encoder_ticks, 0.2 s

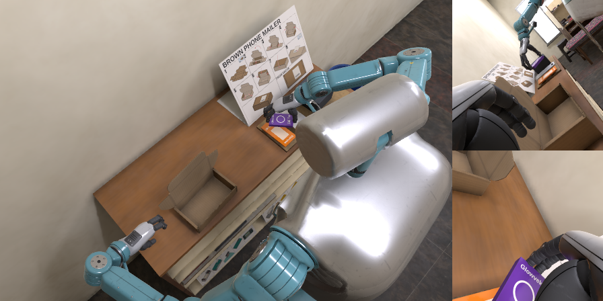R joints 18 70 -45 124 47 -43 18, 367 -262 122, 1 0 -100, 82 58 1, 83, tips 15 -2 125, 21 96 126, 4 97 125. L joints 19 42 2 77 99 -98 -87, 396 339 157, 3 -37 -93, -8 92 -37, 40, tips 15 -19 124, 21 -74 125, 4 -74 125. Torso joints 444. Base. Camera 1 367 1223, 35 -32 -88, -75 -66 -6
2255,2847,1539,3458,2584,1559,2251,83,15,-2,125,21,96,126,4,97,125,2259,2522,2070,2920,3172,931,1063,40,15,-19,124,21,-74,125,4,-74,125,444,0,0,2048

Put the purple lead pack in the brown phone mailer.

2307,2737,1506,3463,2560,1469,2214,69,16,23,125,20,80,127,4,89,126,2259,2522,2070,2919,3173,931,1062,40,15,-19,124,21,-74,125,4,-75,125,444,0,0,2048
